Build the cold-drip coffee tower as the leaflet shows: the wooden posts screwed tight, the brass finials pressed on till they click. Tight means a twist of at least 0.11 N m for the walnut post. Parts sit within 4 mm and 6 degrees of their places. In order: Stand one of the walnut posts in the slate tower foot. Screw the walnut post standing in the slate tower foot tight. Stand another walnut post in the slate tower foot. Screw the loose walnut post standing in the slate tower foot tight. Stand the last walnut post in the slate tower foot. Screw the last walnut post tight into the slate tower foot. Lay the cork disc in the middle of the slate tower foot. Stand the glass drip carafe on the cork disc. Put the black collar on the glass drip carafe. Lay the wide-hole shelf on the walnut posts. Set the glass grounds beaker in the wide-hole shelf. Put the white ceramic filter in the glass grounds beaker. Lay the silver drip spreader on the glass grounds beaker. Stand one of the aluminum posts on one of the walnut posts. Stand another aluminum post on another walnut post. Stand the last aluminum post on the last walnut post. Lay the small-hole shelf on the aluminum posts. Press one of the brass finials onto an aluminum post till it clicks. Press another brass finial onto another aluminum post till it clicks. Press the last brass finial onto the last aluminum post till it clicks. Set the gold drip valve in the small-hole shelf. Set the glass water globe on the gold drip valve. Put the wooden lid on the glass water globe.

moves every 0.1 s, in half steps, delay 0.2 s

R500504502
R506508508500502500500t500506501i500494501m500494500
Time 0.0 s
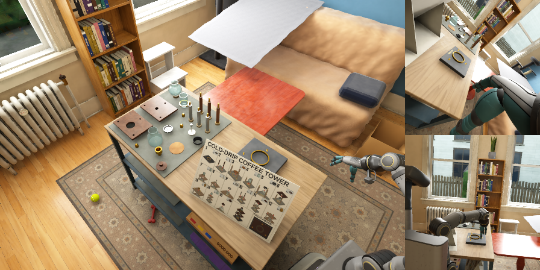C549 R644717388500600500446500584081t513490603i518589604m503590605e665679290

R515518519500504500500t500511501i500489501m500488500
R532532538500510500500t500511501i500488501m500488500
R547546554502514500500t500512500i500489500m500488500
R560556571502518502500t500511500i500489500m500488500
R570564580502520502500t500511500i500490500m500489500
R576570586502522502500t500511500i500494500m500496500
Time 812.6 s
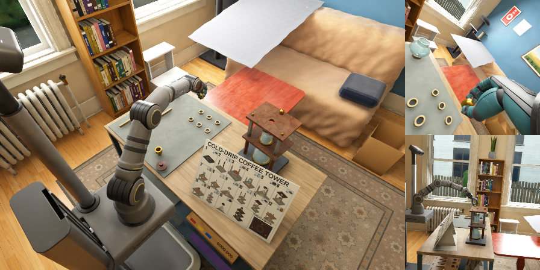C549 R498701490506599510543488590012t513526604i518552605m503549606e451642392

B492469499
R498504506500500500500 B497484500
B503486500
B508476500
B511460499
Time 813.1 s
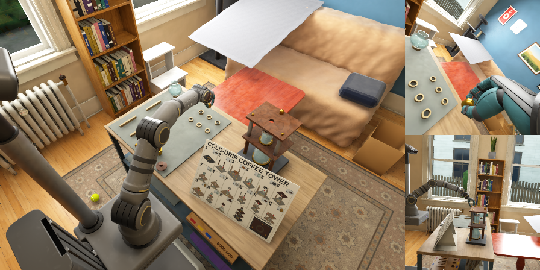C549 R504700476506599511543488589012t513526604i518552605m503549606e459644380

B512451499
B509452499
B505462500
B501479500
hold
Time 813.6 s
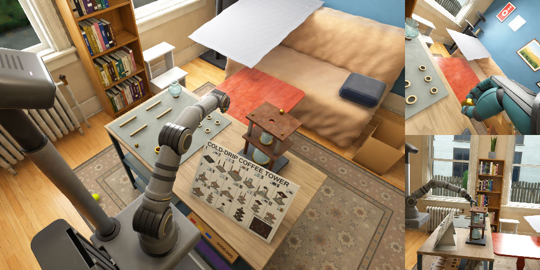C549 R525701466505599511544488589012t513526604i518552605m503549606e478642368

hold
hold
hold
hold
hold
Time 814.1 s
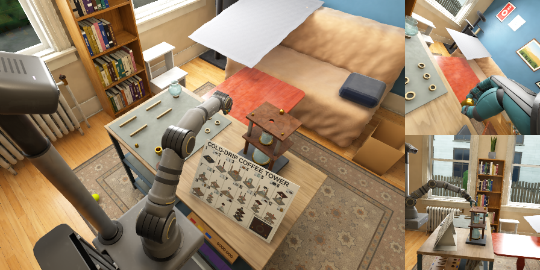C549 R525701465505599511544488589012t513526604i518552605m503549606e479642367

R509484490
R517464481i499492497m500495497
R532432468500502500500
R542408456
R553392447500504500500
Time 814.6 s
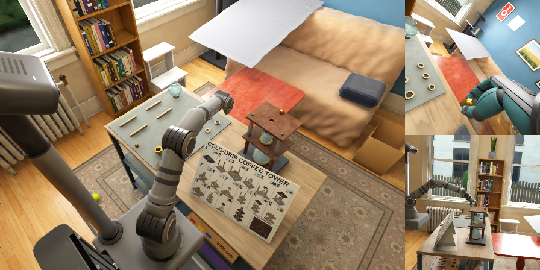C549 R527696463505599511544488589012t513526605i518552605m503548605e479640365

R563388439
R578400432500504500500
R592420427500504500500m501497499
R598462431500506500500
R593500443500506502500
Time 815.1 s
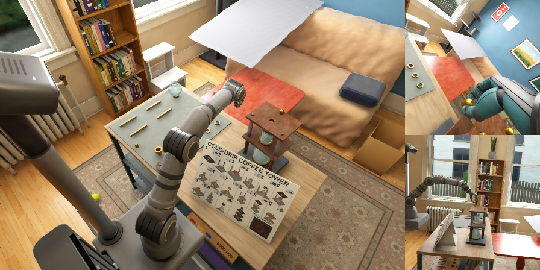C549 R540676451506599511546488588012t514525605i518551605m503548605e483636358

R566532463
R537542480
R514534491500502500500
hold
hold
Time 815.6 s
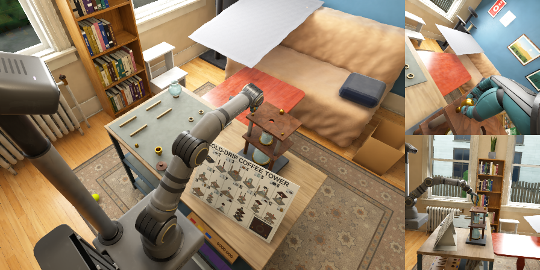C549 R553679444505599510548488587012t514525605i518552605m504549605e488637356

hold
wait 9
R500506498
R500510500
R500514500
R500516500
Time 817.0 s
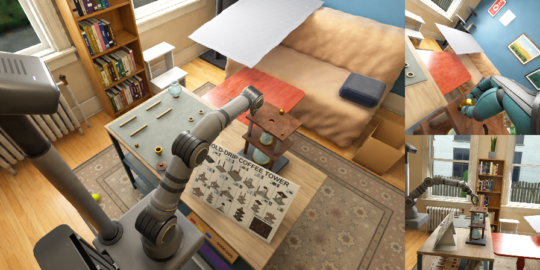C549 R553680444506599510549488587012t514525605i518552605m504549605e488637356

R500518500
R500516498
R500516498
R500516498
R500516498
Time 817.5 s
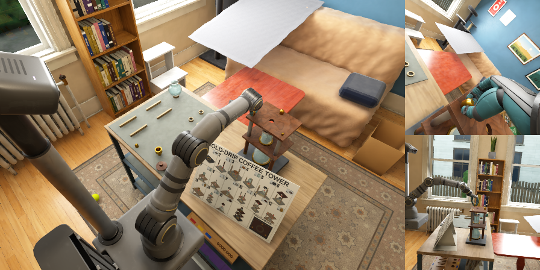C549 R552683444506599510549488587012t514526605i518552605m504549605e488637356

R502516498
R502514498
hold
R500510500t500513496
Rt500515495i499490496m500496498
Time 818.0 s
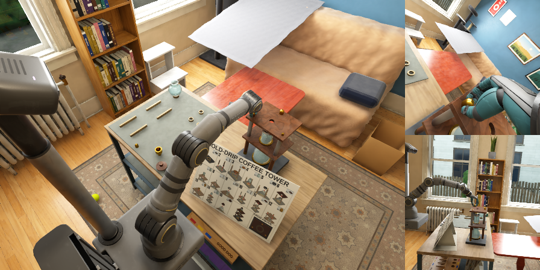C549 R553685444506599511549488587012t514526605i518552605m504549605e488637356

Rt500516495i499489496m500495498
hold
hold
R502502500t501515495m501494498
hold
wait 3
